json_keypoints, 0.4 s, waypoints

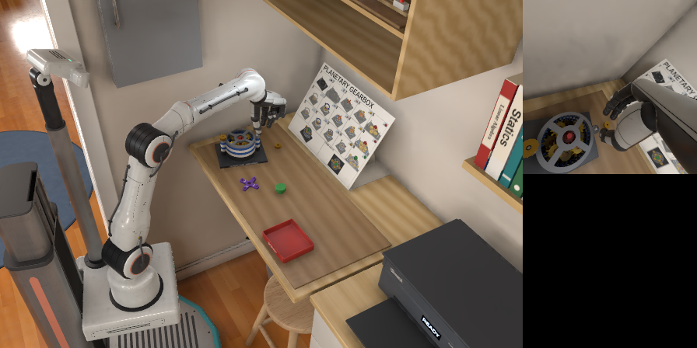R 578 443 123, -1 0 -100, 67 74 0, 31, tips 21 40 176, 34 93 178, 9 93 178, -14 57 94, -30 56 84. Base. Camera 215 -1037 1245, 18 73 -67, 97 -23 1
{"arm": {"points": [579.0, 443.3, 243.3, 561.0, 424.3, 123.4, 595.5, 462.1, 123.2], "thumb": [20.8, 40.5, 176.0], "index": [33.9, 92.7, 178.3], "middle": [8.6, 93.2, 177.8], "ring": [-13.8, 57.2, 93.6], "little": [-30.0, 55.8, 84.4]}, "base": [0.0, 0.0, 0.000]}

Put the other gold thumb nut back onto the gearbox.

{"arm": {"points": [635.4, 442.3, 179.5, 618.4, 425.1, 59.2, 654.2, 462.1, 59.9], "thumb": [21.0, 40.6, 176.0], "middle": [8.6, 92.7, 177.2], "ring": [-13.8, 57.3, 93.7], "little": [-30.5, 55.5, 84.5]}, "base": [-0.6, -0.2, 0.000]}
